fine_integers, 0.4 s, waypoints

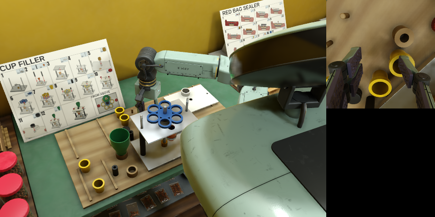R 726 53 62, 0 -1 -100, -71 -71 1, 54. Base. Camera -91 338 864, 68 -29 -67, -38 -93 2
72585,5326,6169,28917,-12017,-1,5435,0,0,0

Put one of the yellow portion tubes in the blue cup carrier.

72320,5223,9832,28888,-12307,32,5437,4,-6,-1
